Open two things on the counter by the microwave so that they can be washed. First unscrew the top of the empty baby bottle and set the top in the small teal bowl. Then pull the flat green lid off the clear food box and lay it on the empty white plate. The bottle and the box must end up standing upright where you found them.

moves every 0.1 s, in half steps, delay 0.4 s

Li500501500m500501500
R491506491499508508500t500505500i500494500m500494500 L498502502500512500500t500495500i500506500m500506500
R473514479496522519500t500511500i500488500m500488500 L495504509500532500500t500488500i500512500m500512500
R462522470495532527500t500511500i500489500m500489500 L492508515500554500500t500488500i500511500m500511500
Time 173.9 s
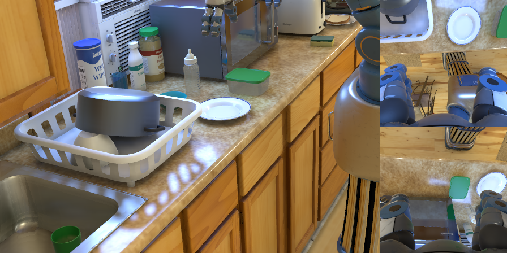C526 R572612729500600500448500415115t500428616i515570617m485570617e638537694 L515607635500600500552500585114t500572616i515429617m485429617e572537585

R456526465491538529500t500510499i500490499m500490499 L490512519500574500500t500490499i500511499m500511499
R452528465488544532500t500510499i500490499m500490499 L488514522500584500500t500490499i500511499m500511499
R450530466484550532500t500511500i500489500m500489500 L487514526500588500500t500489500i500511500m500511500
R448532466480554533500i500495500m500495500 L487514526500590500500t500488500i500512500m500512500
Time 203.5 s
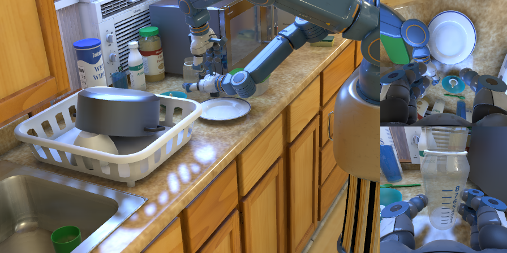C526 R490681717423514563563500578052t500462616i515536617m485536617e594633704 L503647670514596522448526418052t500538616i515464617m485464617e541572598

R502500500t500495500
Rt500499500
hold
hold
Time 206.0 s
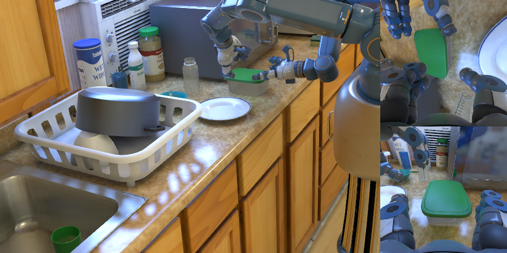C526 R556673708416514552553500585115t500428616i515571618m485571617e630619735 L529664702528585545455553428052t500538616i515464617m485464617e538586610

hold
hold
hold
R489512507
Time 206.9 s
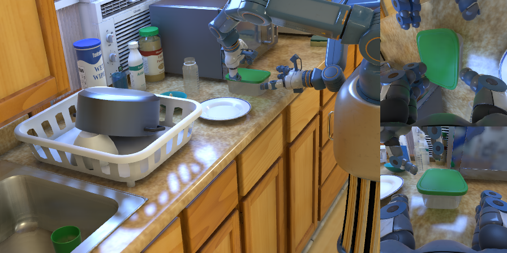C526 R561681707416514552553500585115t500428616i515571618m485571617e632626734 L533668709528585545455553428052t500538616i515464617m485464617e540590617

R483504510t500506500i500495500m500495500
hold
Ri500497499m500496499
Rt500504499i500497499m500496499
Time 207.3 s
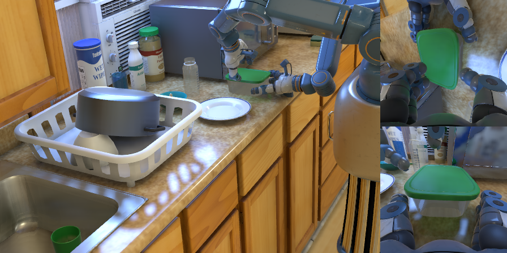C526 R553686712416514552553500585115t500428616i515571618m485571617e630628733 L533668709528585545455553428052t500538616i515464617m485464617e540590617

Rt500505500i500496500m500496500
R500498500t500505500i500496500m500495500
Rt500505500i500495500m500495500
Rt500505500m500495500
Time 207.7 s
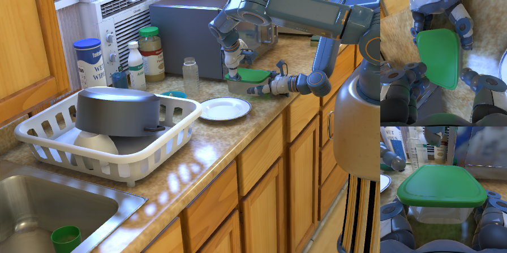C526 R550687714416514552553500585109t500434616i515565618m485565618e629628733 L533668709528585545455553428052t500538616i515464617m485464617e540590617

Rt500503500i500496500m500495500
Rt500499500i500501500m500495500
Rt500501500i500499500m500499500
Rt500512501i500491501m500492501
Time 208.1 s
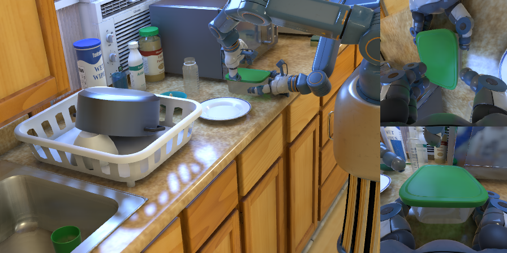C526 R550687714416514552553500585100t500438616i515562618m485561617e629627733 L533668709528585545455553428052t500538616i515464617m485464617e540590617

Rt500524500i500482501m500484501
Rt500531498i500476501m500477500
Ri500476500
Rt500530497i500474500m500476499
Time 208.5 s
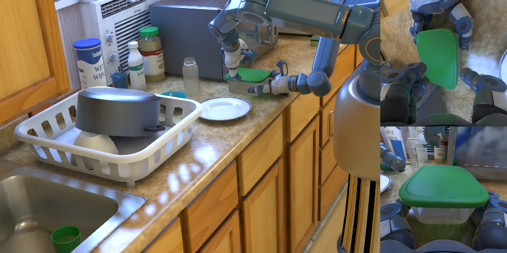C526 R550687714416514552553500585096t500440616i515560617m485556617e629627733 L533668709528585545455553428052t500538616i515464617m485464617e540590617

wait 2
L502522502500498500500
L504542504500496500500
L507546509
L509538511500498500500
L514522516500498500500
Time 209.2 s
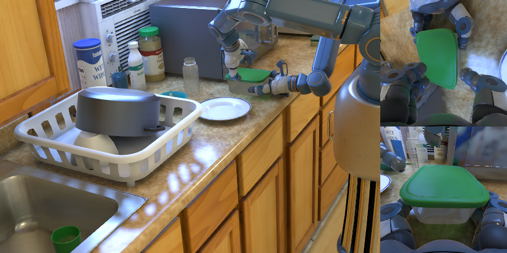C526 R550687714416514552553500585092t500443616i515559617m485556617e629627733 L533668709528585545455553428052t500538616i515464617m485464617e540590617

L512506519
L510500513
hold
L502494500t500499500
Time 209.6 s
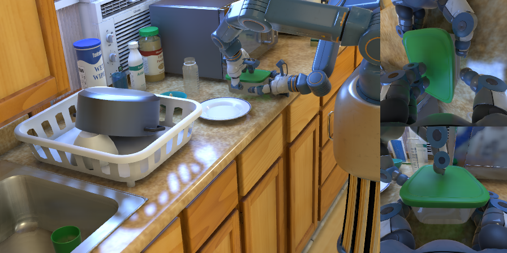C526 R550687714416514552553500585092t500443616i515559617m485556617e629627733 L535678711527585546457553427052t500538616i515464617m485464617e540596620

L502490500
L502488502
L502488502t500498500
L502486500t500497500
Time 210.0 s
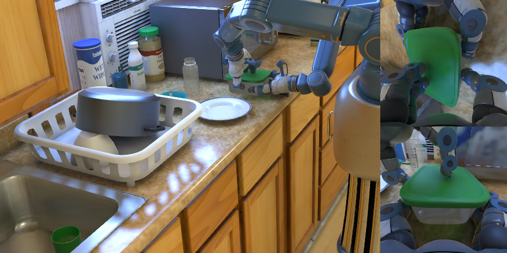C526 R550687714416514553553500585092t500443616i515559617m485556617e629627733 L536678713527585546457553427053t500539616i515464617m485464617e541597622

R500500498500498500500 L502486500
L502486502t500496499
L502486502t500495499
Lt500494499
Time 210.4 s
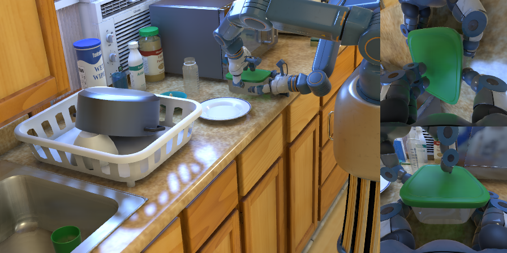C526 R550687714416514553553500585092t500443616i515559617m485556617e629628733 L536676713527585546457553427054t500540616i515464617m485464617e541595622

L500494498t500498499i500496500m500496500
L493496491t500505499i500491500m500490500
L488494483t500500499i500497500m500497500
L492482487496500502500t500506500i500494500m500494500
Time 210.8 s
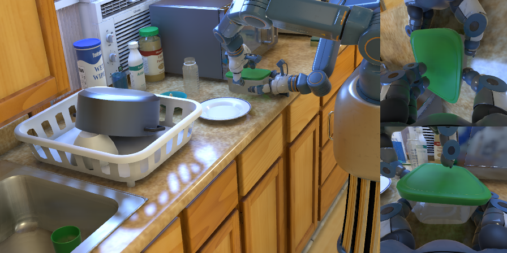C526 R550687714416513552553501585092t500443616i515559617m485556617e629628733 L536674713527585546457553427054t500541616i515464617m485464617e542594621

L500470498489500507500t500511500i500490500m500490500
L510476515472500515500t500516500i500485500m500485500
L517492528456500523500t500519500i500482500m500482500
L520500536453500528500t500520500i500482500m500481500
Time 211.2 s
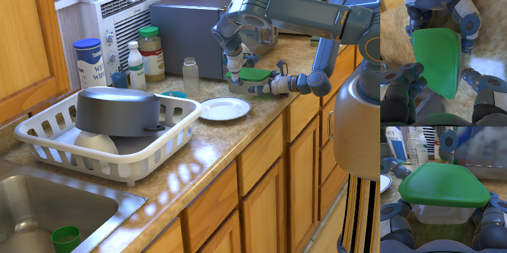C526 R550687714416514552552500585092t500443616i515559617m485556617e629628733 L534673711527585546457553427060t500542615i515459617m485458618e541593620

L518504534455500528500t500515500i500484500m500485500
L515504526463500525500
L512502519474500517500t500504499i500494499m500495499
L507500509487500510500t500503499
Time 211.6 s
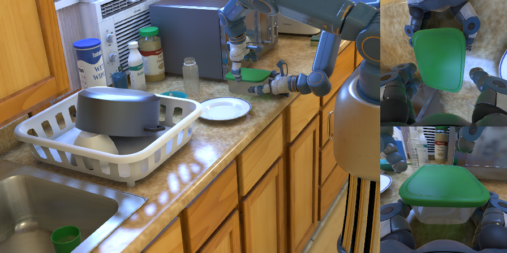C526 R550687714416514552552500585092t500443616i515559617m485556617e629627733 L537669715515596524451529418092t500558616i515444618m485443618e549587631

hold
Lt500501500
hold
hold
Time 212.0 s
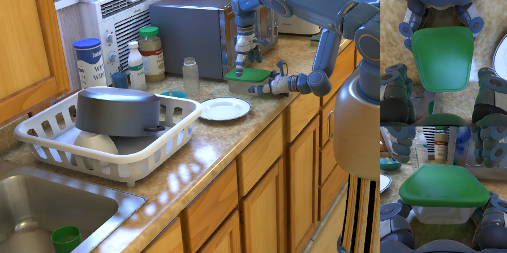C526 R550687714416514552552500585092t500443616i515559617m485556617e629627733 L540669720501600501449501414114t500570616i515430618m485431618e565595649

L500516500
L500530498
L500534498
L500528500
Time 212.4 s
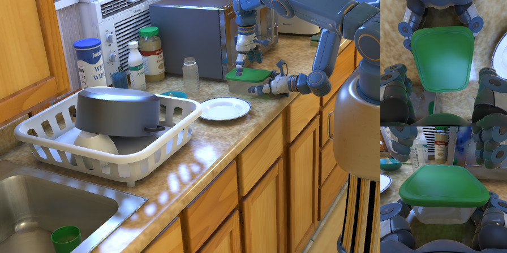C526 R550687714416514552552500585092t500443616i515559617m485556617e629627733 L540669720500600500449500414114t500572615i515429617m485430617e566596650

L500516500
hold
L500500500500498500500
Li500503500m500503500
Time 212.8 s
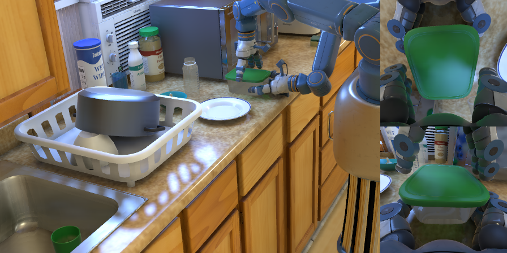C526 R550687714416514552552500585092t500443616i515559617m485556617e629627733 L540675720500600500449500414114t500572616i515429617m485430617e566599650

Li500505500m500505500
Li500505500m500505500
Lt500497502i500501501m500501501
Lt500492503i500502502m500503502
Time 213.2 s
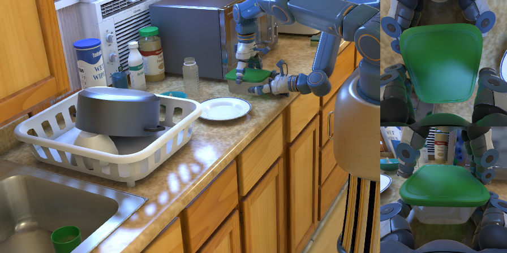C526 R550687714416514552552500585092t500443616i515559617m485556617e629627733 L539677720500600500450500414114t500572616i515429617m485430617e567601651

Lt500488505i500506503m500506503
Li500508503m500508503
Li500509503m500509503
hold
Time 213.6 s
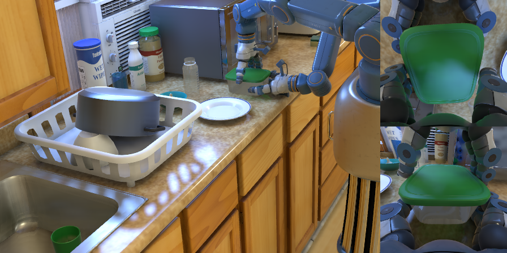C526 R550687714416514552552500585092t500443616i515559617m485556617e629627733 L539677720500600500450500414114t500572616i515432617m485432617e567601651

hold
L502490498
L500478498
L498466496
L495460489
L479468462t500495501
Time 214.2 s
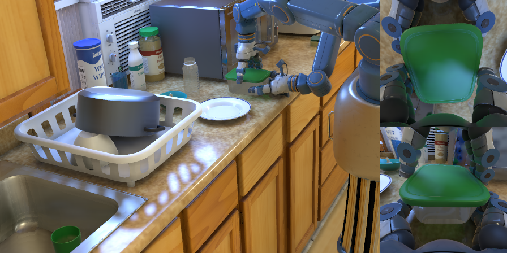C526 R550687714416514552552500585092t500443616i515559617m485556617e629627733 L539676720500600500450500414114t500569617i515433618m485433618e567601651

L466484436e453444447
L456494419t500505496i500497497m500497497e448448436
L454498415
L453502413t500505496i500497497m500497497
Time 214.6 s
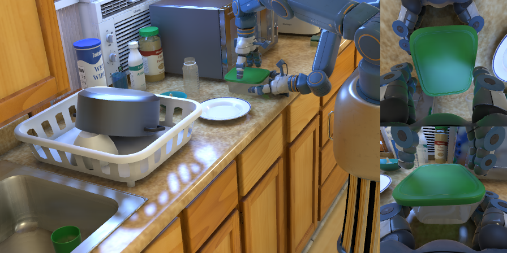C526 R550687714416514552552500585092t500443616i515559617m485556617e629627733 L539670719500600500450500414099t500562620i515439620m485440620e566595649

L455508413t500501497i500500498m500501498
L456516417t500498499i500503499m500503499
L472512449t500496500i500504500m500504500
L492504483t500495500i500505500m500505500
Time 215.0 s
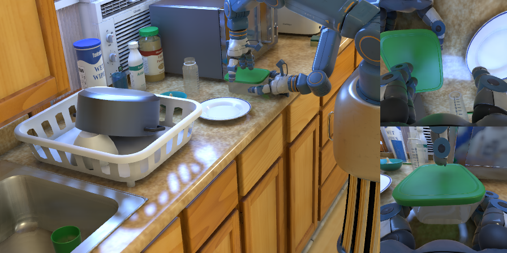C526 R550687714416514552552500585092t500443616i515559617m485556617e629627733 L530668703500600500450500414100t500562618i515439619m485440619e556583636

Lt500495500i500505500m500505500
Lt500495500m500505500
Lt500495500i500505500m500505500
Lt500495500i500505500m500505500
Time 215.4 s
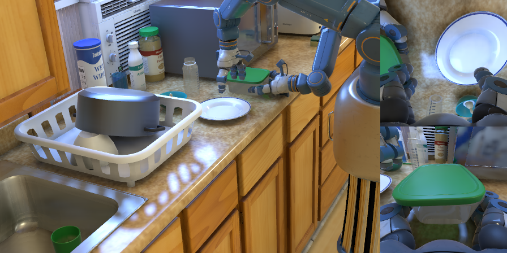C526 R550687714416514552552500585092t500443616i515559617m485556617e629627733 L521671687500600501450500414099t500562616i515441617m485441617e549578625

Lt500495500i500505500m500505500
Lt500495500i500505500m500505500
Lt500495500i500505500m500505500
Lt500495500i500505500m500505500
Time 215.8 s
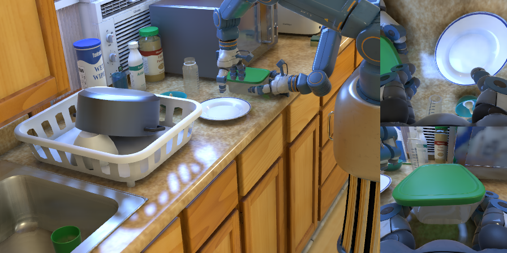C526 R550687714416514552552500585092t500443616i515559617m485556617e629627733 L521671687500600500450500414088t500557616i515445617m485447617e549578625

Lt500495500i500505500m500505500
Lt500495500i500505500m500505500
Lt500495500i500505500m500505500
Lt500495500i500505500m500505500
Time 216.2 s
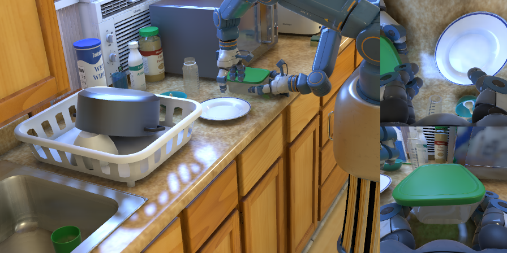C526 R550687714416514552552500585092t500443616i515559617m485556617e629627733 L521671687500600500450500414077t500551616i515451617m485452617e549578625

Lt500495500i500505500m500505500
Lt500495500i500505500m500505500
Lt500495500i500505500m500505500
Lt500495500i500505500m500505500
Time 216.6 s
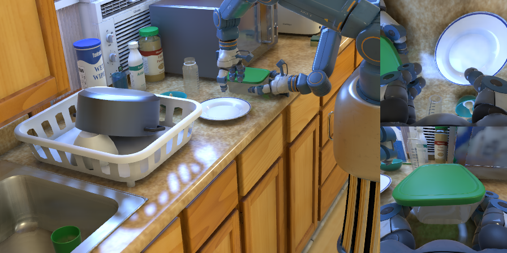C526 R550687714416514552552500585092t500443616i515559617m485556617e629627733 L521671687500600500450500414067t500546616i515456617m485457617e549578625

Lt500495500i500505500m500505500
Lt500495500i500505500m500505500
Lt500495500i500505500m500505500
Lt500495500i500505500m500505500
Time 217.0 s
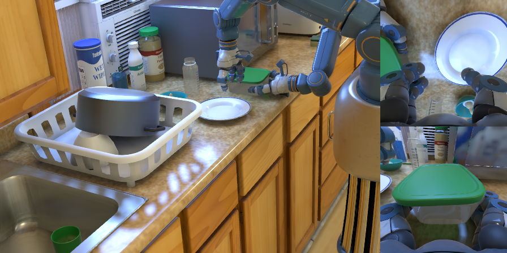C526 R550687714416514552552500585092t500443616i515559617m485556617e629627733 L521671687500600500450500414056t500541616i515461617m485462617e549578625

Lt500495500i500505500m500505500
Lt500495500i500505500m500505500
Lt500495500i500505500m500505500
Lt500495500i500505500m500505500
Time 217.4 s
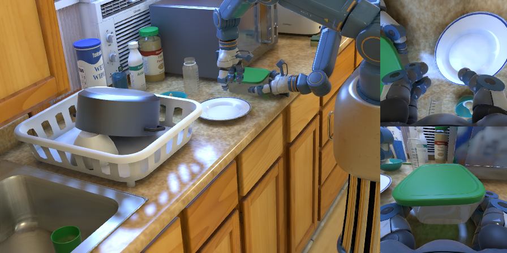C526 R550687714416514552552500585092t500443616i515559617m485556617e629627733 L521671687500600500450500414046t500535616i515466617m485467617e549578625

Lt500495500i500505500m500505500
Lt500494500i500505500m500505500
Lt500494500i500506500m500505500
Lt500494500i500506500m500505500
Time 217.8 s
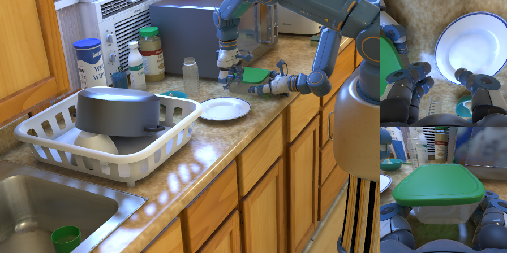C526 R550687714416514552552500585092t500443616i515559617m485556617e629627733 L521671687500600500450500414035t500530616i515471618m485472617e549578625

Lt500494500i500506500m500506500
Lt500494500i500506500m500506500
Lt500494500i500506500m500506500
Lt500494500i500506500m500506501
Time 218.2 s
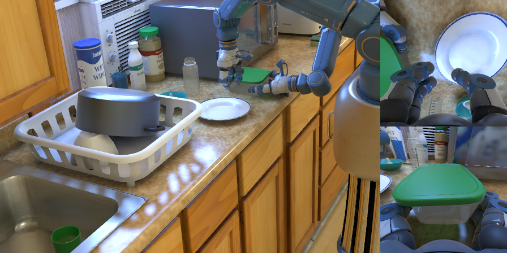C526 R550687714416514552552500585092t500443616i515559617m485556617e629627733 L521671687500600500450500414024t500524616i515477618m485477618e549578625

Lt500494499i500508502m500507502
Lt500494499i500508501m500508501
L505496505t500505500i500502500m500502500
L515486524t500512500i500489498m500490497
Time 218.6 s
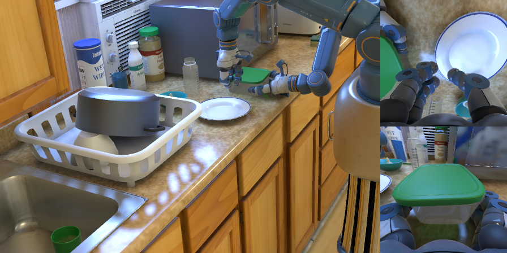C526 R550687714416514552552500585092t500443616i515559617m485556617e629627733 L521671687500600500450500414013t500518616i515482618m485482618e549578625

L526478545t500518500i500483497m500483497
L533476560t500519500i500480499m500478498
L538482568502500500500t500520500i500482499m500477499
L538492566504500498500t500520500i500477500m500478500
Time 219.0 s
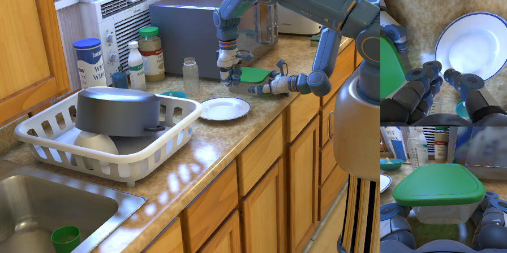C526 R550687714416514552552500585092t500443616i515559617m485556617e629627733 L522671687500600500450500414001t500512616i515489620m485489620e549578625

L536500562506500497500t500520500i500477500m500478500
L533508560506500497500t500520500i500476500m500478500
L531510557507500495500t500520499i500478499m500478499
L526510549t500520499i500482499m500479499
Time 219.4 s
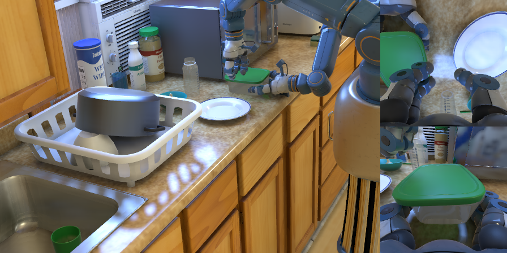C526 R550687714416514552552500585092t500443616i515559617m485556617e629627733 L528666700500600501450501414037t500532616i515473618m485471617e554580633

L518508536504500498500t500517499i500484500m500485500
L510504519
L504500504502500500500i500492499m500494499
hold
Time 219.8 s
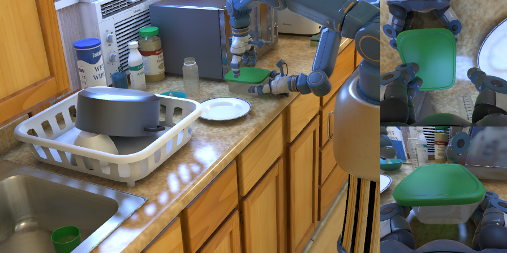C526 R550687714416514552552500585092t500443616i515559617m485556617e629627733 L536667713503600505450506414085t500555617i515447619m485447618e559588641

hold
L500500500
hold
hold
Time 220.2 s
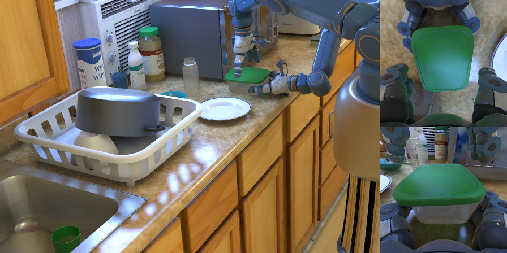C526 R550687714416514552552500585092t500443616i515559617m485556617e629627733 L538669718504600506450508414114t500571616i515431618m485432618e561592645

L500514500502500500500
L500530502504500500500
L502536502
L502530502
L502516500
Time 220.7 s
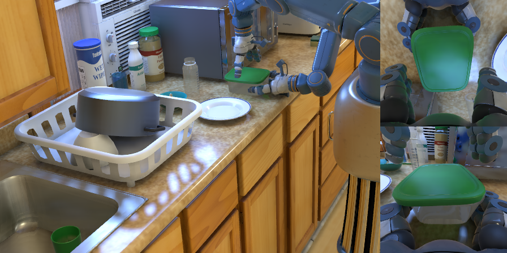C526 R550687714416514552552500585092t500443616i515559617m485556617e629627733 L538669718504600507450508414114t500572616i515430617m485430617e561591645

hold
hold
L500500500i500503500m500504500
Li500505500m500506500
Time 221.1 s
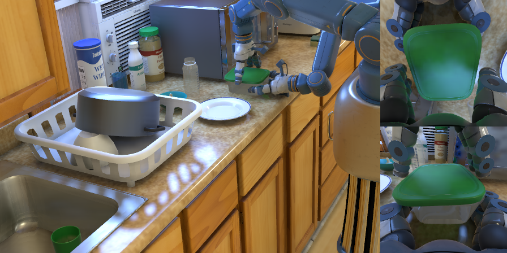C526 R550687714416514552552500585092t500443616i515559617m485556617e629627733 L538676718505600508450510414114t500572616i515430617m485430617e561595645

Li500503500
Lt500497502i500500501m500501501
Lt500494503i500501502m500502502
hold
Li500504501m500504501
